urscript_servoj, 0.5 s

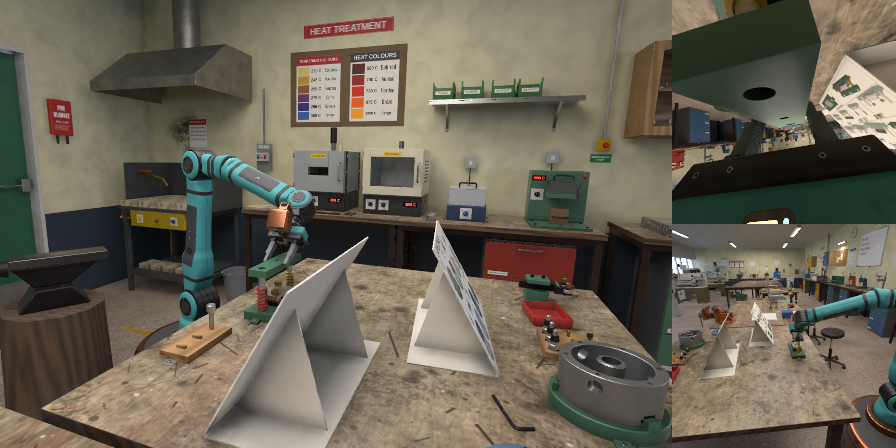R joints -54 0 108 -52 68 94, 560 409 145, 70 -27 -66, 36 93 0, 56. Base. Camera 1662 564 445, -99 2 -17, 1 100 2
servoj([-0.9416, -0.0075, 1.8808, -0.9095, 1.1787, 1.6388])
rq_move(125)
set_base([0.000, 0.000, 0.0000])

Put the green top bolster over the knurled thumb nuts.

servoj([-0.9460, -0.0028, 1.9078, -0.9285, 1.1626, 1.6703])
rq_move(148)
set_base([0.000, 0.000, -0.0001])
